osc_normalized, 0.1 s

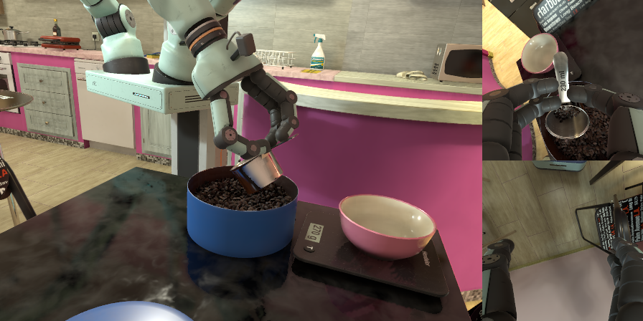R 659 62 977, 0 0 -100, 0 100 0, 152, tips 0 -92 177, 15 90 178, -15 90 178. L 353 772 924, -24 57 -79, 94 -6 -33, 9, tips 0 18 158, 15 -15 160, -15 -13 160. Camera 760 1061 1074, -71 -62 -33, -67 74 6

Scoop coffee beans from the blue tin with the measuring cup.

[0.000, 0.000, 0.000, 0.000, 0.000, 0.000, -1.00, 0.000, 0.000, 0.000, 0.000, 0.000, 0.000, 0.000, 0.000, 0.000, -0.020, -0.006, 0.020, 0.094, 0.002, 0.064, 1.00, 0.000, 0.000, 0.000, 0.000, 0.007, -0.003, 0.000, 0.000, 0.000]
